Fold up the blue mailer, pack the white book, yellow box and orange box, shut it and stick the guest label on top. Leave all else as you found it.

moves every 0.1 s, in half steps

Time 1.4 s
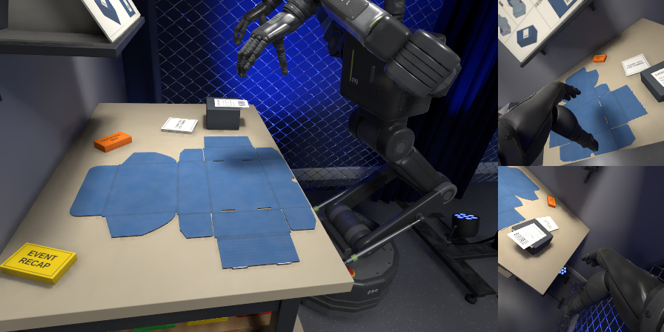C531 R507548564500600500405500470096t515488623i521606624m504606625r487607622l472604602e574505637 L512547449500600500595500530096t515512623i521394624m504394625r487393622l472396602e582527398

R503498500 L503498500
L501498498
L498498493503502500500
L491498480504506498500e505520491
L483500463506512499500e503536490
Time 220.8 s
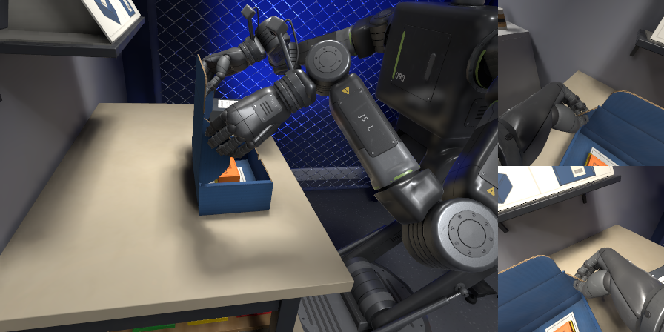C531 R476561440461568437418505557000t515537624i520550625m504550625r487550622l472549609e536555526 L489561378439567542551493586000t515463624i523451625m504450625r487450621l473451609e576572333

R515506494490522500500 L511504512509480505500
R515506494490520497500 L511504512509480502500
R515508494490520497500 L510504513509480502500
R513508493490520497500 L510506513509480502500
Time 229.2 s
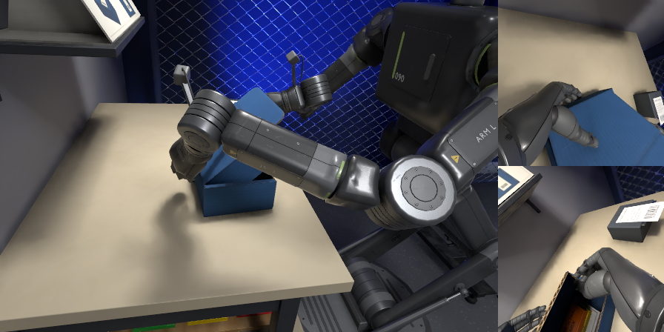C531 R496577439426536444448521583000t517538624i522552625m503552625r488549621l472549609e556586514 L482581400536547581581442497093t516508624i522400625m504399625r488400622l473402606e560561340

hold
L502500501
hold
Rt501511497i499496499m501495498r500499499 Lt498498500
Rt500501500i500499500m500499500r500499500e508506496 L506500499499496502500
Rt500499500i500501500m500501500r500501500l500501500e515512494 L507500498t498497500
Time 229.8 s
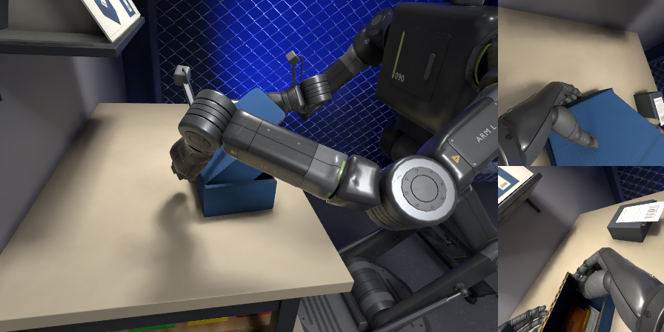C531 R496577439426537444448521583001t516536625i522553626m503552626r488550622l472549609e557587514 L483582400535547581581442499093t516508624i522400625m504399625r488400622l473402606e560561340

R501498498t500499500i500502500m500502500r500502500l500502500e518514491 L507498498500494500500
R503496500t501499499i500503499m500503499r500503500l500503500e515512491 L507498498t497497501
Rt500498500i500503500m500503500r500503500l500504500e515512491 L508500499502494501500
R511490506t500492500i500511500m500513501r499515501l499512500e519514492 L508500499
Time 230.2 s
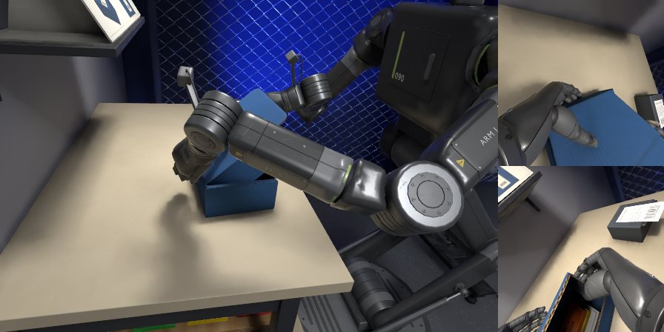C531 R496577439427537443447521582006t517534624i522556625m503556625r488554622l472552609e560589512 L483582399532547582581442501092t516507625i522400625m504399625r488400622l472402606e562562339

R525482517t499493500i500509500m500511499r500513500l500513500e530518498 L508498499499496502500
R538474526t499496500i499507500m501508499r500511499l500509500e538520500 L507498498499494502500t497497500
R542472531m501501499r500504499l500507500e535516505 L507498498
R533478526507498503500r500500499l500504500 L506500499500496500500
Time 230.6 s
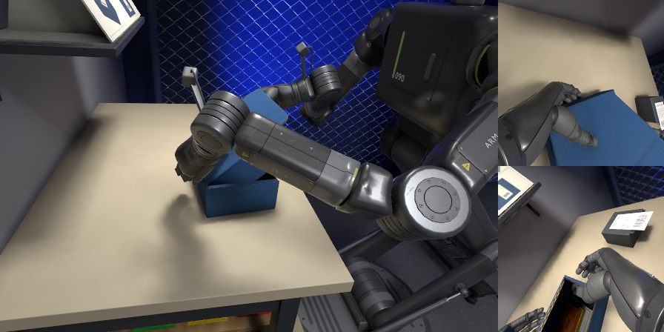C531 R503572444427537443447521582021t515529624i521564625m504565625r488567621l472565609e567593512 L484581399530547583581442504090t516505625i522400625m504399625r488400622l472402605e564563337

R513490518519492508500r500498500 L504500501
R501498511528486513500l501501500 Lt497499500
R498500509533484514500 Lt497499500
R501500508533486514500
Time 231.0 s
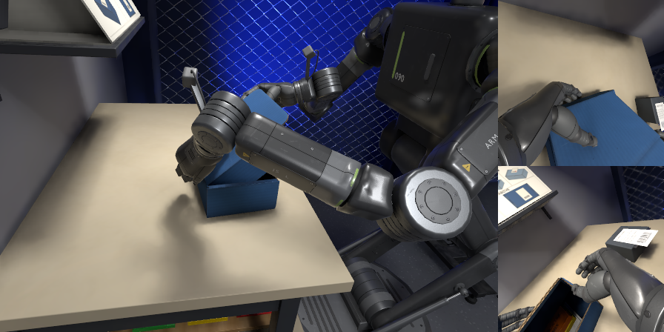C531 R503572447429543444439500579020t515529624i521564625m504565625r488565621l473567609e567590519 L484582399530547583581441504091t515506624i522400625m504399625r488400622l472402605e564563337

R501500508533486514500e489474540 Lt497499500
R501500508531484512500
R498500509531484512500 Lt496500500
R499500507531484515500
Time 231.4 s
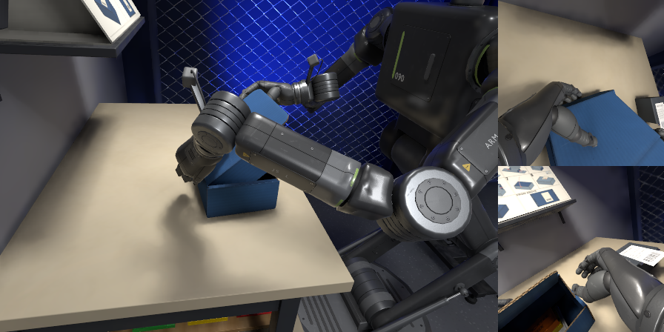C531 R503573448430548447432477569020t515529624i521564625m504564625r488565621l473567609e565585527 L484582399530547583581441504091t515506624i522400625m504399625r488400622l472402605e564563337

R501500508531486515500
R501500508533486514500e493468538 L503498500500500503500
R501500508533484514500
R499500507533484514500
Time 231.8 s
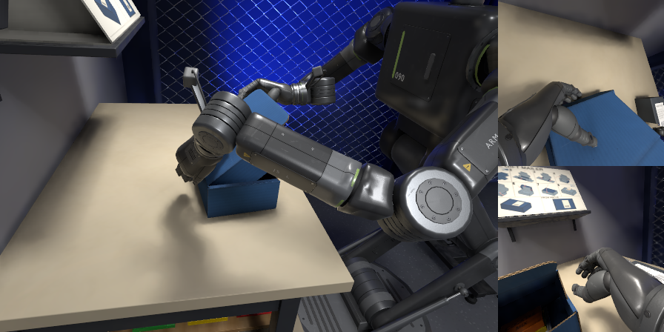C531 R503573450431554452428453551020t515529624i521564625m504564625r488565621l473567609e564577536 L484582399529547583581442504092t515507625i522400625m504399625r488400622l472401605e564563337

R501502506531484512500
R501500506531486512500
R502500507533486514500
R502498507533484514500
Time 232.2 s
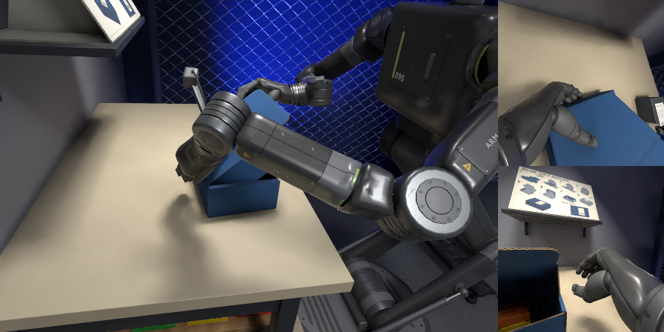C531 R502574452430557457429438533020t515529624i521564625m504564625r488565621l473567609e564573541 L484582399529547583581442504092t515507625i522400625m504399625r488400622l472401605e564563337

R501500508531484512500e498464532
R499500507531486512500 Lt497499499
R501500506533486514500
R501500506533484514500
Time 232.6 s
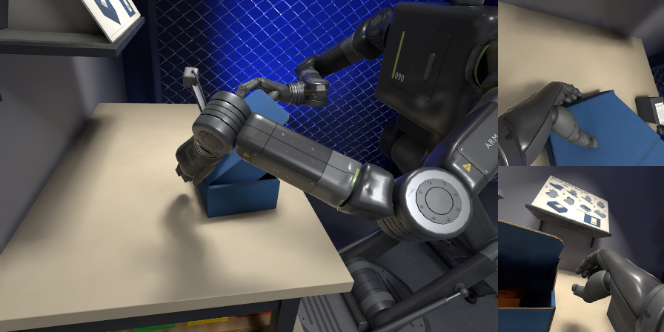C531 R502575453429560463432427510020t515529624i521564625m504564625r488565621l473567609e564567546 L484581399529547583581442504092t515507624i522400625m504399625r488400622l472401605e564563337

R502500507533484514500
R501502508531484512500
R501502506531486512500e498466522 Lt497499501
R501500506525488510500 L504502501498500506500
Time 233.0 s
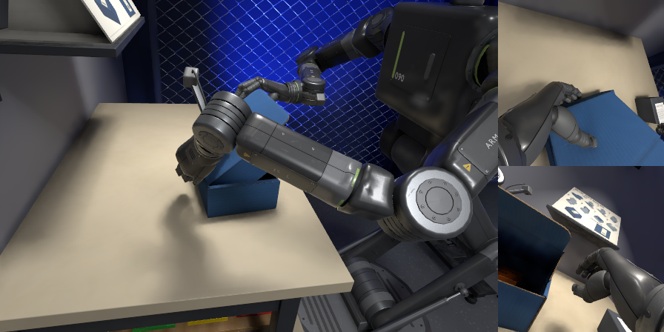C531 R502575455427561469440422486020t515529624i521564625m504564625r488565621l473567609e564560551 L484581399529547583581442504092t515507624i522400625m504399625r488400622l472401605e564563337

R502498501 L509504502494502513500
L513508503491502521500t498498500
L515508504490502522500
L515510504491500524500t497498500
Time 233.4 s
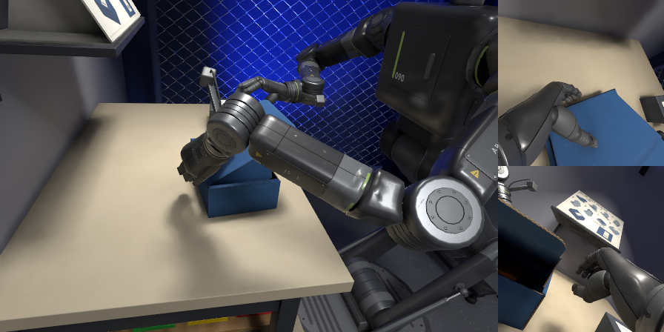C531 R502575455427562470441421483020t515529624i521564625m504564625r488565621l473567609e564558552 L486583399523555580588453507093t515507624i522400625m504399625r488400622l472401605e568565334

L512510504491500524500
L511510506491500521500
L511510506492500519500t497497501
L511510506494498521500
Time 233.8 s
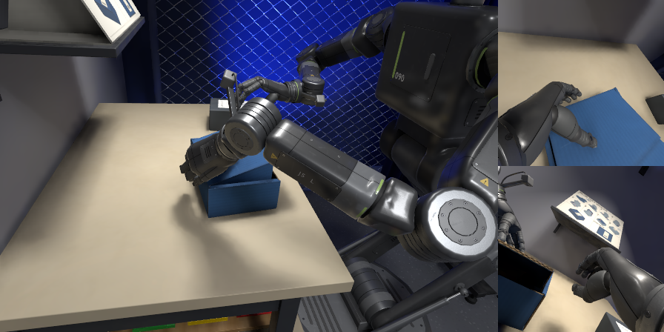C531 R502575455427562470441421483020t515529624i521564625m504564625r488565621l473567609e564558552 L487586400515563577594466509092t514507624i522400625m504399625r488400622l472401605e572568332

L509510505494498521500
L509510505494498521500t498497500
L507510503492498519500
L507508503495498516500t499498500
